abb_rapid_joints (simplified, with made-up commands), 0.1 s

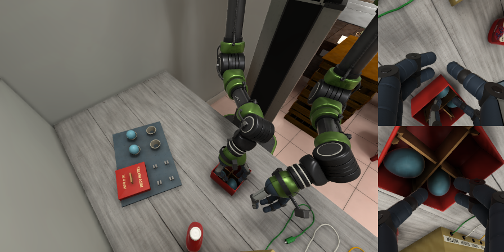R joints -38 12 88 -32 -86 -84, 511 71 69, 12 28 -95, -61 78 15, 34, tips 0 -26 145, 12 25 147, -12 25 147. L joints 5 -1 108 42 -66 118, 570 181 134, 34 -9 -94, 59 -75 29, 14, tips 0 16 145, 12 -15 146, -12 -15 147. Torso joints 576. Base. Camera 795 69 702, -49 -34 -80, -57 82 0
T_ROB_R: MoveAbsJ [-38.4,11.8,87.8,-31.8,-86.5,-84.4], v10, fine, tool0;
T_ROB_R: g_MoveTo 33.8;
T_ROB_R: Set_thumb [0.0,-25.9,145.3];
T_ROB_R: Set_index [11.5,24.7,146.6];
T_ROB_R: Set_middle [-11.5,25.3,146.9];
T_ROB_L: MoveAbsJ [5.1,-0.5,107.9,41.8,-66.2,117.5], v10, fine, tool0;
T_ROB_L: g_MoveTo 14.1;
T_ROB_L: Set_thumb [0.0,16.2,145.1];
T_ROB_L: Set_index [11.5,-14.6,146.5];
T_ROB_L: Set_middle [-11.5,-15.3,146.7];
Set_torso [575.8];
Set_base [0.0,0.0,0.0];

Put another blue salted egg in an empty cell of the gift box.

T_ROB_R: MoveAbsJ [-37.4,11.2,92.9,-32.4,-90.6,-86.5], v300, fine, tool0;
T_ROB_R: g_MoveTo 34.7;
T_ROB_R: Set_thumb [0.0,-26.9,145.3];
T_ROB_R: Set_index [11.5,25.1,146.6];
T_ROB_R: Set_middle [-11.5,25.9,146.9];
T_ROB_L: g_MoveTo 14.5;
T_ROB_L: Set_thumb [0.0,15.9,145.2];
T_ROB_L: Set_index [11.5,-15.5,146.9];
T_ROB_L: Set_middle [-11.5,-15.5,146.2];
Set_base [0.2,-0.1,0.0];
